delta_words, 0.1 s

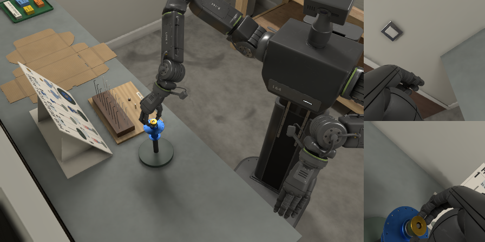R -99 958 824, 1 100 2, -82 2 -58, 24, tips 13 23 103, 20 58 105, 6 61 105, -9 34 48, -18 35 43. L 272 807 440, 0 100 0, 60 0 80, 81, tips 13 10 103, 18 -89 104, 3 -90 105, -11 -90 102, -24 -88 86. Base. Camera 1155, 0 76 65, 100 0 0

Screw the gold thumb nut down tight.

R up 1 tipnear 1 ccw 27 open 1t500499500i500499500m500499500r500500500l501499500 L left 1 B500500500
